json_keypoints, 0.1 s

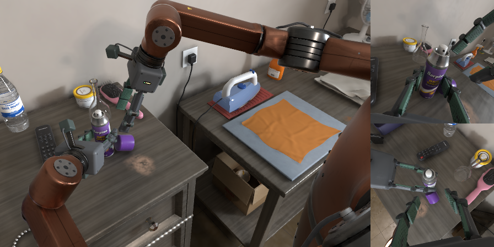R 637 248 138, 26 31 -91, 90 -41 11, 72. L 672 302 71, 66 -64 -39, -70 -72 0, 45. Camera 61 516 657, 58 -48 -66, -62 -79 3
{"right": {"points": [606.0, 210.5, 247.9, 595.5, 267.4, 133.1, 678.9, 229.2, 143.7]}, "left": {"points": [592.4, 379.0, 117.2, 649.0, 278.5, 70.7, 694.6, 325.6, 70.6]}}

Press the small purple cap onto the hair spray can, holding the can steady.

{"right": {"points": [607.5, 208.6, 219.7, 587.5, 253.5, 100.9, 675.9, 229.7, 113.0]}, "left": {"points": [592.2, 378.9, 117.5, 651.0, 280.6, 71.0, 692.5, 323.4, 71.0]}}
